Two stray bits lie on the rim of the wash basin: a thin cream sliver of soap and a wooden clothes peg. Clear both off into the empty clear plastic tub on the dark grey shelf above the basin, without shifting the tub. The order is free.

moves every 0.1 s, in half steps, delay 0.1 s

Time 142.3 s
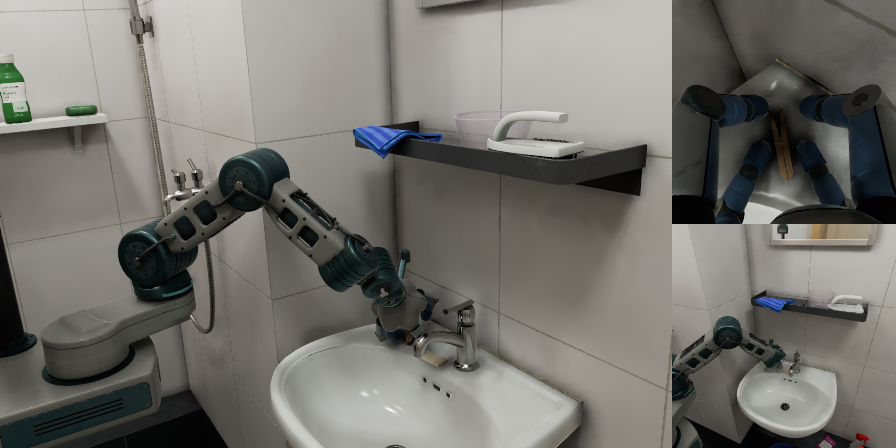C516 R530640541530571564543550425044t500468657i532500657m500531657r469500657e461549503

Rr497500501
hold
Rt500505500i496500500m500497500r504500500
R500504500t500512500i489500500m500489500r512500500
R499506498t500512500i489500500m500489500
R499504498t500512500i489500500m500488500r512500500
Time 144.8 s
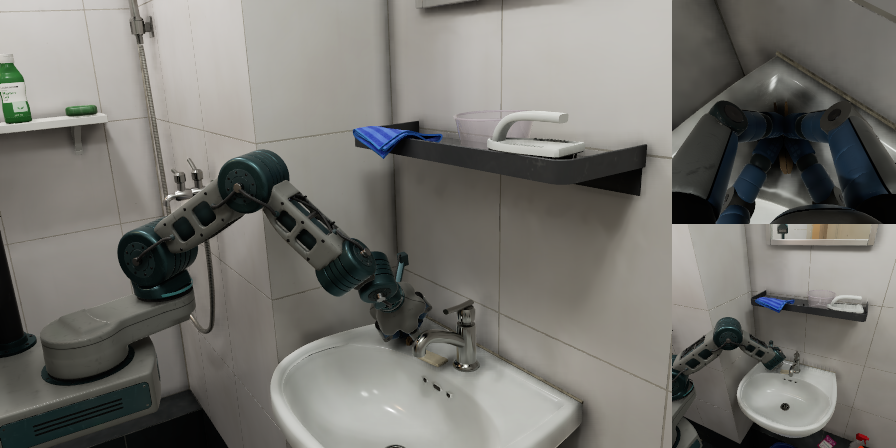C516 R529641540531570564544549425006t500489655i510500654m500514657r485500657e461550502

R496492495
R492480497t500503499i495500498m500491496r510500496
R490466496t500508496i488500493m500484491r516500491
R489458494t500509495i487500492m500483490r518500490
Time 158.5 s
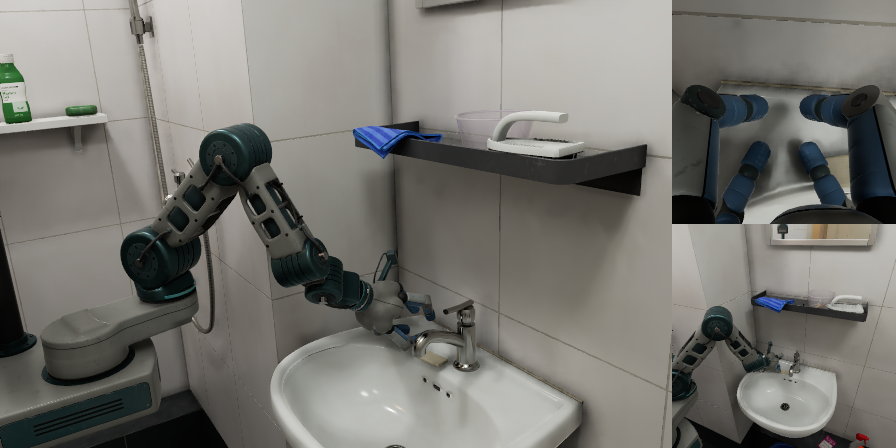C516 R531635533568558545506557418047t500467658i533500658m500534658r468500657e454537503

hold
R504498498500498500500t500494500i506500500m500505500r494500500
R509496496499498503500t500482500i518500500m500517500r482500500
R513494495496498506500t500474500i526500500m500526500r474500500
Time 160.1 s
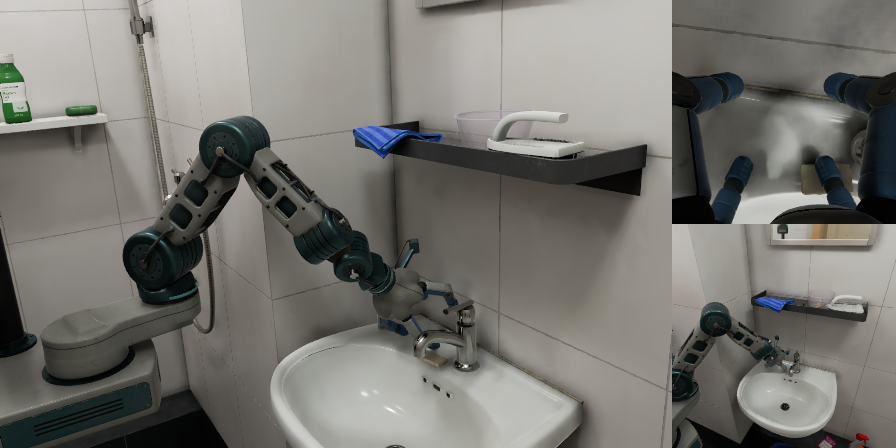C516 R537632531556570544505550414099t500441658i559500658m500559658r441500657e453535506

hold
hold
R492498497498496501500t500494500i506500500m500506500r494500500
R484496494494492502500t500482500i518500500m500518500r482500500
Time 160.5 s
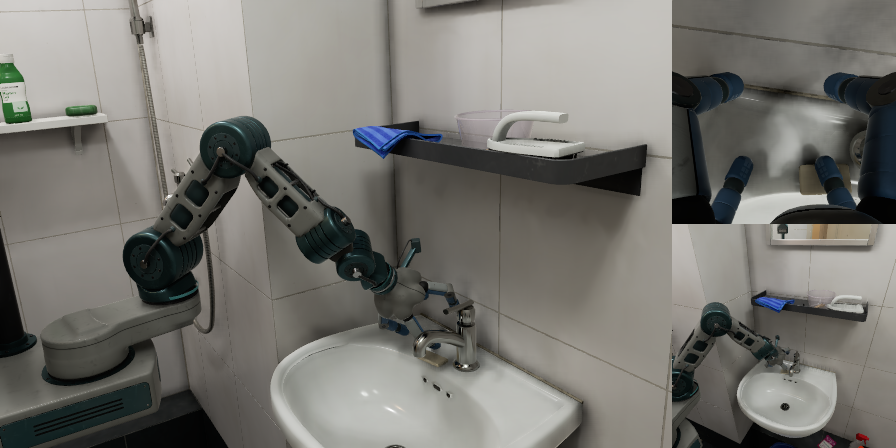C516 R537632531555571544505550414099t500441658i559500658m500559658r441500657e454535506

R479494491494490502500t500475500i529500500m500529500r471500500
R477494492494486502500t500480500
R477496492494484500500t500487499
R478498490492484497500i505500499m500505499
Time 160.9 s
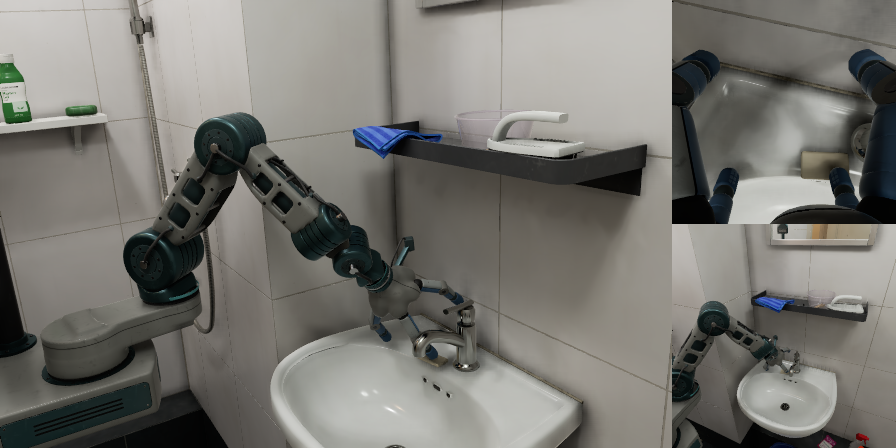C516 R533631529551573545511547412147t500417658i583500658m500583658r417500658e452533505

R479500491491482495500
R481502491491480493500t500499500
R485506489491480489500
R487510490491480484500
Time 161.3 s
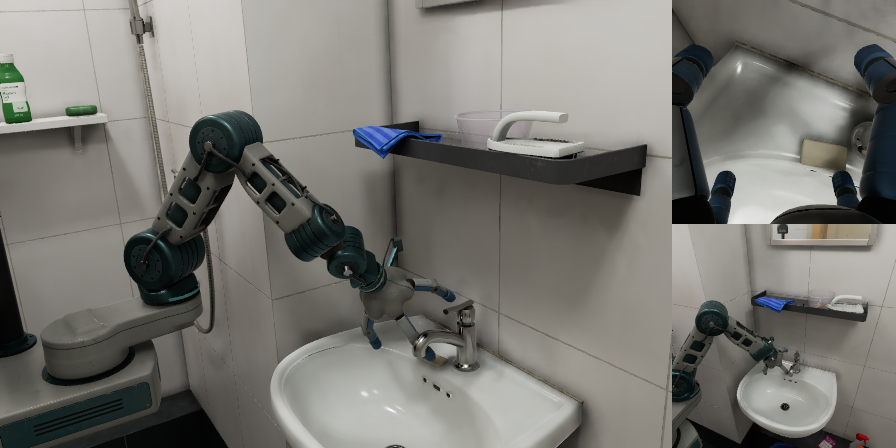C516 R528631527548574547526540412158t500412657i588500658m500588658r412500657e451532503

R490512491492480480500
R492516490493482477500
R496518491492482475500
R500520494492482475500
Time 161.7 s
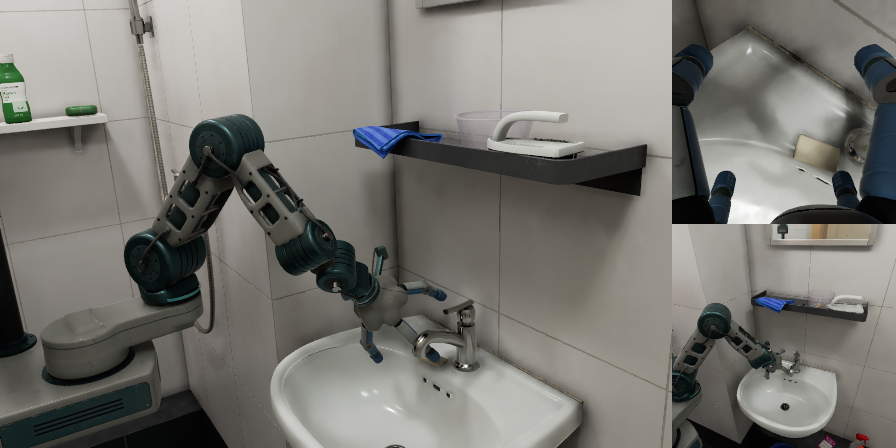C516 R526634525552569550544529415158t500411657i588500658m500588658r411500657e451533499

R502520495491484473500
R504518494491486473500
R504518494492488475500
R505516496493490479500
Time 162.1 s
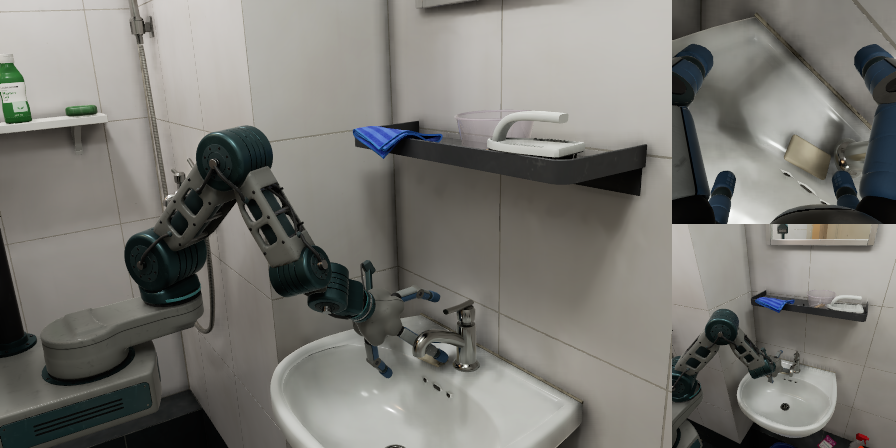C516 R527637524558563552556515419158t500411657i588500658m500588658r411500657e455538494

R502510499497494488500
hold
hold
R501500497
R503504497
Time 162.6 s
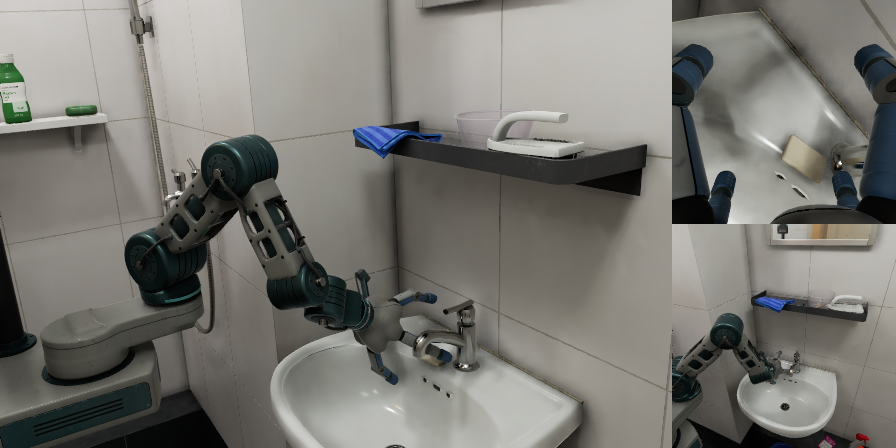C516 R527639524561559553561507421158t500411657i588500658m500588658r411500657e457541491

R503508497
R503510497
R501510497
R501510497
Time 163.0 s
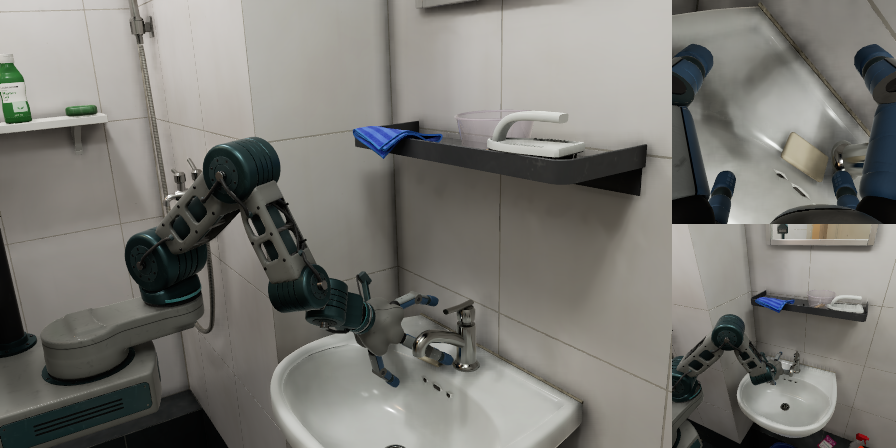C516 R528641523561559553561507421158t500411657i588500658m500588658r411500657e458542490

R500510500
R500508500
R498508501
R500508500
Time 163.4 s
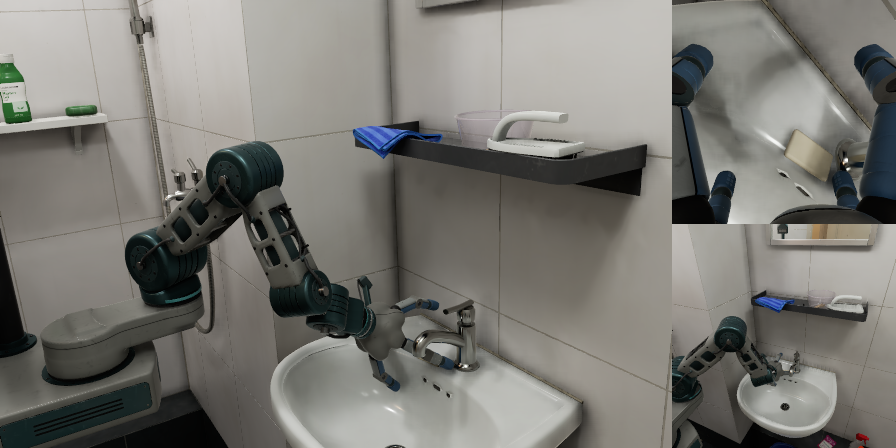C516 R528643523561559553561507421158t500411657i588500658m500588658r411500657e459544489

R500500500
hold
hold
hold
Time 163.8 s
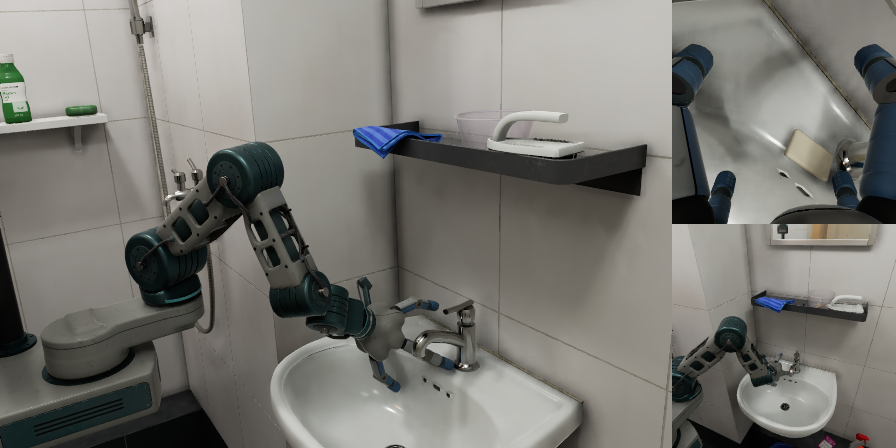C516 R528643523562559553561507421158t500411657i588500658m500588657r411500657e459544489

hold
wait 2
R494498507500498504500
R488494514501498508500
R486492519501496513500
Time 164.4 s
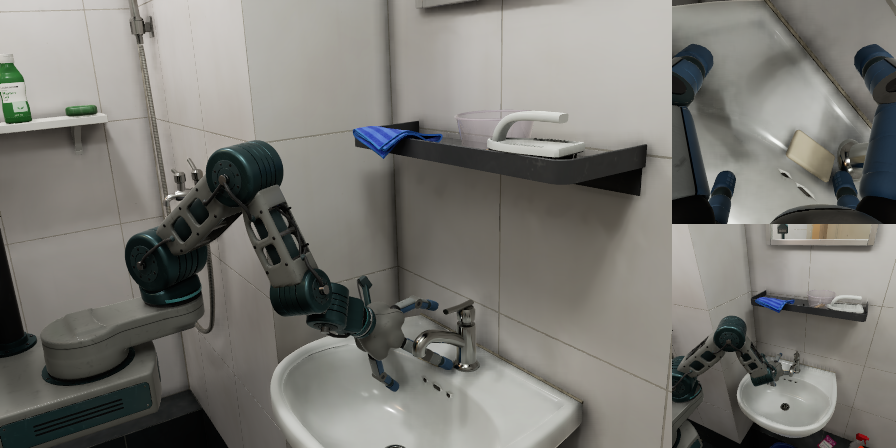C516 R527642524560560553562508422158t500411657i588500658m500589657r411500657e459544489

R487492521501496513500
R487492521501496513500
R486492519501496513500
R488492518501496513500
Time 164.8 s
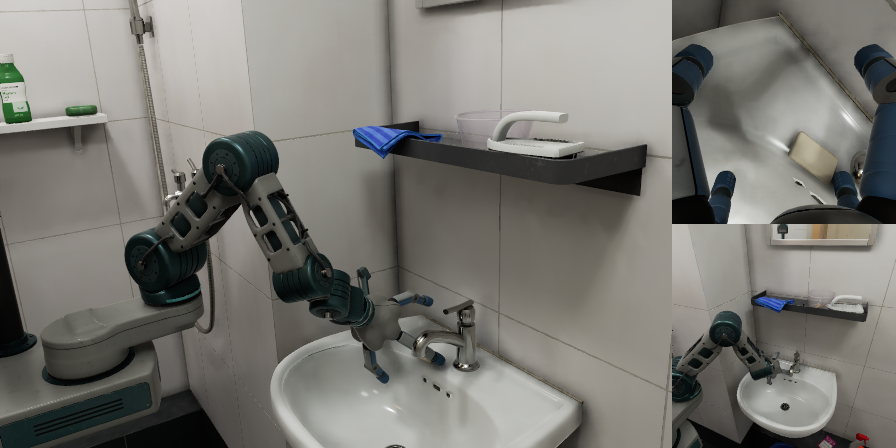C516 R524641528553565555563514423158t500411657i588500658m500589657r411500657e457540493

R490494517501496513500
R492496512501498508500
R495498509500498506500
hold
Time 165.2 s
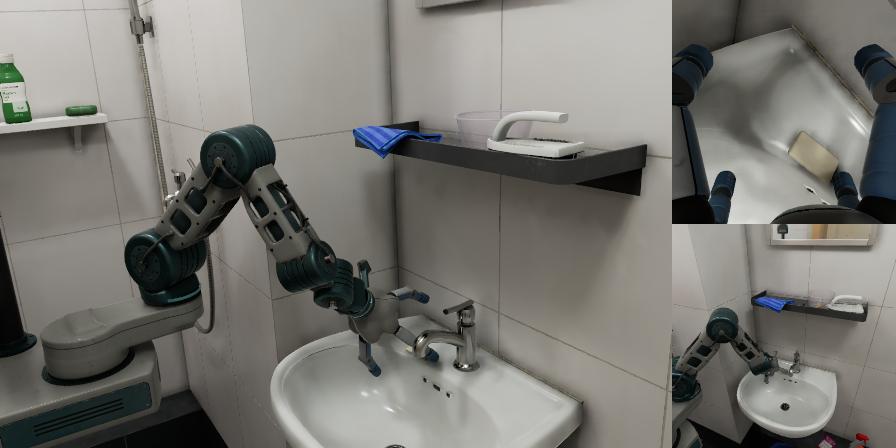C516 R522640531547568556563519425159t500411657i588500658m500590657r411500657e456538496

R499500503
Rm500498501
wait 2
R501498502502500506500t500512500i488500500m500487500r512500500
R501494502504500509500t500513500
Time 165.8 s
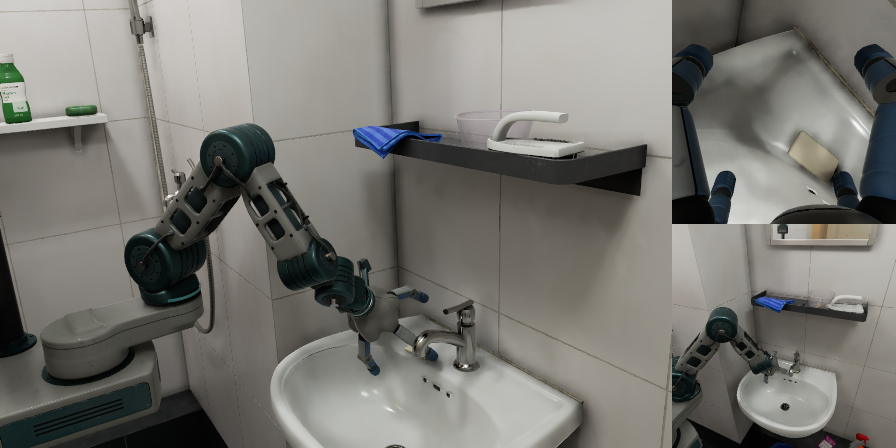C516 R522640531546569556563519425159t500411657i588500658m500589657r411500657e456537497

R504488498504502514500t500512500i489500500m500488500r511500500
R510480494504504514500t500512500i489500500m500489500r511500500
R513474495502504516500t500512500i489500500m500488500r511500500
R516472496503506518500t500512500i489500500m500488500r511500500
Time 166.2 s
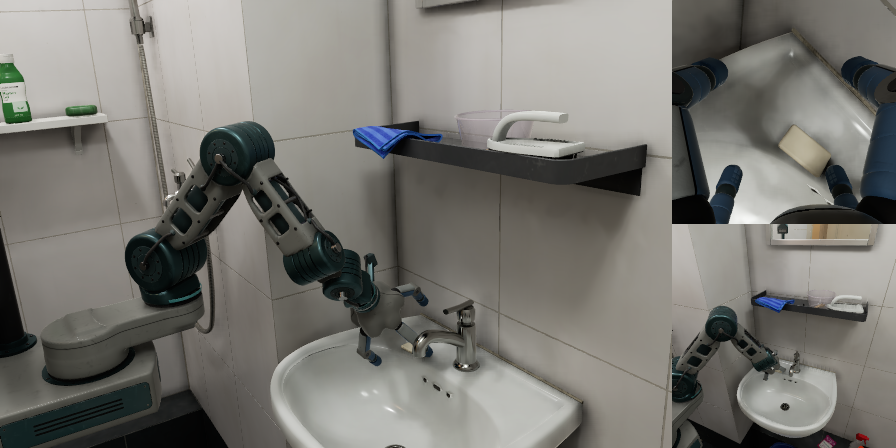C516 R522637531541571557560527424130t500427658i575500658m500575658r425500658e456536497

R516476498503510518500t500505500i489500500m500488500r511500500
R518480497504514516500t500505500i496500500m500495500r504500500
R520486500504518514500i496500500m500495500r504500500
R520492500504520514500t500501500i499500500m500498500
